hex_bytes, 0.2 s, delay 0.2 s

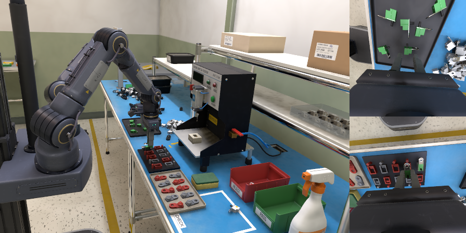R -87 548 1170, 0 100 0, -35 0 94, 15. L -134 576 1459, 0 100 0, 90 -1 45, 30. Base. Camera 622, 2 34 94, 100 -5 0

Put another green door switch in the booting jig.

80280286D800800800FFD80680283B8017FC7E0B97800800800
